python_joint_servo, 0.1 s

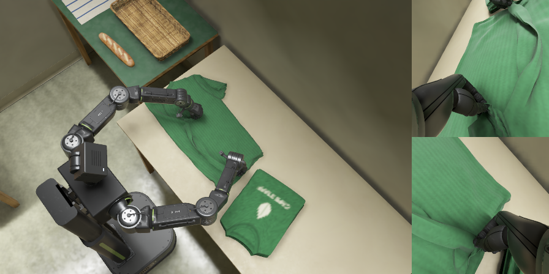R joints 84 38 -101 67 86 -66 31, 598 -252 37, -45 0 -89, 89 0 -45, 0, tips 9 37 104, 15 37 103, 3 44 106, -10 38 102, -24 40 92. L joints 84 22 -103 59 97 -49 -10, 639 102 36, -15 15 -98, -69 69 21, 0, tips 11 -33 105, 14 -43 105, 2 -39 106, -10 -38 103, -23 -40 92. Torso joints 688. Base. Camera 118 -734 2030, 23 33 -92, 77 -64 -4
right.servo_j([1.467, 0.662, -1.760, 1.168, 1.497, -1.150, 0.541])
right.gripper.move(0.000)
right.move_thumb(0.009, 0.037, 0.104)
right.move_index(0.015, 0.037, 0.103)
right.move_middle(0.003, 0.044, 0.106)
right.move_ring(-0.010, 0.038, 0.102)
right.move_little(-0.024, 0.040, 0.092)
left.servo_j([1.460, 0.387, -1.791, 1.033, 1.692, -0.857, -0.175])
left.gripper.move(0.000)
left.move_thumb(0.011, -0.033, 0.105)
left.move_index(0.014, -0.043, 0.105)
left.move_middle(0.002, -0.039, 0.106)
left.move_ring(-0.010, -0.038, 0.103)
left.move_little(-0.023, -0.040, 0.092)
torso.move(0.688)
base.move(0.000, 0.000, 0.000)

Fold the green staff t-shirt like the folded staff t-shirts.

right.servo_j([1.493, 0.668, -1.795, 1.156, 1.531, -1.138, 0.518])
right.move_thumb(0.015, 0.056, 0.096)
right.move_index(0.016, 0.030, 0.100)
right.move_middle(0.004, 0.037, 0.103)
right.move_ring(-0.011, 0.038, 0.102)
right.move_little(-0.023, 0.041, 0.092)
left.servo_j([1.464, 0.391, -1.788, 1.030, 1.697, -0.863, -0.184])
left.gripper.move(0.001)
left.move_thumb(0.015, -0.055, 0.096)
left.move_index(0.016, -0.030, 0.100)
left.move_middle(0.004, -0.032, 0.103)
left.move_ring(-0.010, -0.039, 0.103)
left.move_little(-0.023, -0.041, 0.092)
